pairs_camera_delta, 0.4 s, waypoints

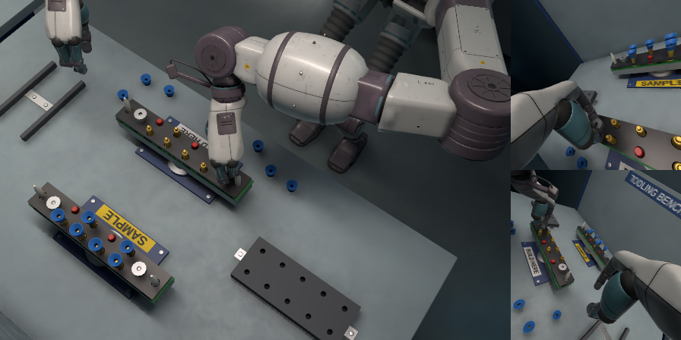R -360 -238 1083, -2 45 89, -4 89 -45, 19, tips 21 31 153, 23 85 155, 8 55 93. L -65 -6 1067, -2 46 89, -14 -88 46, 8, tips 22 -39 153, 24 -80 155, 9 -56 79. Base. Camera 1058, 2 -45 -89

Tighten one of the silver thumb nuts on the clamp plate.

R: position x=+102 y=+88 z=+2 rotation rx=+0.0 ry=-4.1 rz=-8.4 grip=+1 thumb thumb_x=+0 thumb_y=+0 thumb_z=+0 index index_x=+0 index_y=+0 index_z=+0 middle middle_x=+0 middle_y=+0 middle_z=+0 | L: position x=-1 y=+0 z=+0 rotation rx=+0.0 ry=+0.0 rz=+0.0 grip=-8 thumb thumb_x=+3 thumb_y=-13 thumb_z=-4 index index_x=+2 index_y=+14 index_z=-4 middle middle_x=+0 middle_y=+0 middle_z=+0 | base forward=+0 left=+0 turn_left=+0.0
